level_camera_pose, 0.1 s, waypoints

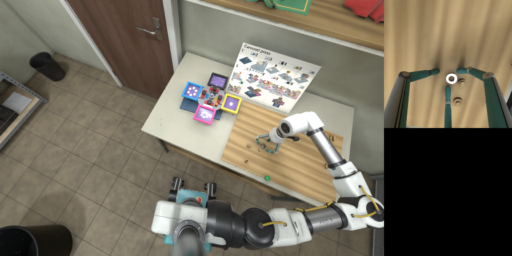R 416 939 261, 0 100 0, -71 0 -70, 52, tips 0 -32 200, 28 16 200, -29 17 200. Base. Camera 959, -1 93 36, 100 1 0
R604735315500600500429500430052t500500500i500500500m500500500 B500500500

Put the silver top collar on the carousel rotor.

R605735316501600499428500430050i501500500m502498500
